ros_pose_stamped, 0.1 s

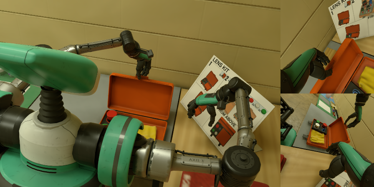R 435 -414 190, -1 -1 -100, 36 93 -1, 70, tips 14 4 124, 21 89 125, 4 89 125, -13 90 121, -28 91 109. L 607 -130 232, -6 3 -100, -91 42 7, 21, tips 15 -29 124, 21 -65 126, 4 -65 126, -13 -66 122, -27 -70 109. Base. Camera -454 -348 950, 78 16 -60, 24 -97 5
right_pose: {position: {x: 0.4353, y: -0.4143, z: 0.1905}, orientation: {x: -0.185, y: -0.983, z: 0.003, w: 0.002}}
right_gripper: {position: 0.0699}
right_thumb: {thumb_x: 0.0145, thumb_y: 0.0041, thumb_z: 0.1241}
right_index: {index_x: 0.0212, index_y: 0.0889, index_z: 0.1251}
right_middle: {middle_x: 0.0041, middle_y: 0.0890, middle_z: 0.1252}
right_ring: {ring_x: -0.0126, ring_y: 0.0895, ring_z: 0.1215}
right_little: {little_x: -0.0278, little_y: 0.0913, little_z: 0.1085}
left_pose: {position: {x: 0.6066, y: -0.1302, z: 0.2322}, orientation: {x: 0.539, y: -0.842, z: -0.029, w: 0.016}}
left_gripper: {position: 0.0207}
left_thumb: {thumb_x: 0.0153, thumb_y: -0.0294, thumb_z: 0.1244}
left_index: {index_x: 0.0209, index_y: -0.0654, index_z: 0.1259}
left_middle: {middle_x: 0.0043, middle_y: -0.0648, middle_z: 0.1258}
left_ring: {ring_x: -0.0126, ring_y: -0.0661, ring_z: 0.1216}
left_little: {little_x: -0.0272, little_y: -0.0696, little_z: 0.1094}
base: {forward: 0.0000, left: 0.0000, turn_left: 0.000}

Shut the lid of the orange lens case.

right_pose: {position: {x: 0.4353, y: -0.4147, z: 0.1909}, orientation: {x: -0.185, y: -0.983, z: 0.003, w: 0.002}}
right_gripper: {position: 0.0701}
right_thumb: {thumb_x: 0.0146, thumb_y: 0.0038, thumb_z: 0.1241}
right_index: {index_x: 0.0212, index_y: 0.0891, index_z: 0.1251}
right_middle: {middle_x: 0.0041, middle_y: 0.0892, middle_z: 0.1252}
right_ring: {ring_x: -0.0126, ring_y: 0.0897, ring_z: 0.1215}
right_little: {little_x: -0.0271, little_y: 0.0910, little_z: 0.1085}
left_pose: {position: {x: 0.5764, y: -0.1301, z: 0.2377}, orientation: {x: 0.539, y: -0.842, z: 0.019, w: -0.010}}
left_gripper: {position: 0.0174}
left_thumb: {thumb_x: 0.0153, thumb_y: -0.0334, thumb_z: 0.1244}
left_index: {index_x: 0.0209, index_y: -0.0635, index_z: 0.1259}
left_middle: {middle_x: 0.0043, middle_y: -0.0608, middle_z: 0.1258}
left_ring: {ring_x: -0.0126, ring_y: -0.0611, ring_z: 0.1216}
left_little: {little_x: -0.0272, little_y: -0.0646, little_z: 0.1094}
